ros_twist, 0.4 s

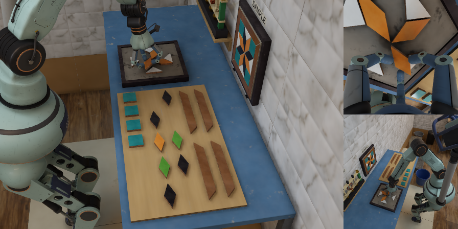R 379 224 39, 16 -6 -98, 14 -99 9, 35, tips 0 -25 132, 23 13 132, -21 12 132. Base. Camera 249 -1085 1003, 13 71 -69, 99 -17 1

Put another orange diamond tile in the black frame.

twist: {linear: {x: -0.002, y: 0.004, z: -0.028}, angular: {x: 0.06, y: 0.11, z: -0.07}}
gripper: {position: 0.019}
thumb: {thumb_x: 0.000, thumb_y: 0.000, thumb_z: 0.000}
index: {index_x: 0.002, index_y: 0.000, index_z: 0.000}
middle: {middle_x: 0.000, middle_y: 0.000, middle_z: 0.000}
cmd_vel: {linear: {x: 0.000, y: 0.000}, angular: {z: 0.000}}
